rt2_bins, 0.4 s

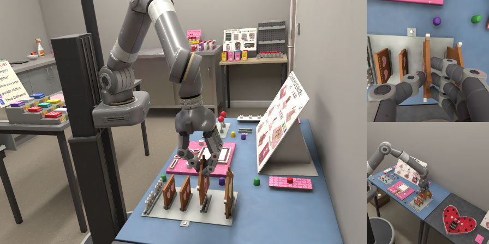R 403 -490 129, 10 -3 -99, 97 -23 11, 2, tips 0 -14 175, 30 11 178, 0 11 178, -30 11 178. Base. Camera 410 -1261 546, -6 94 -34, 100 4 -9

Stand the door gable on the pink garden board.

0 125 198 133 128 128 128 255 128 128 128 128 128 128 128 128 128 128 128 128 128 128 128
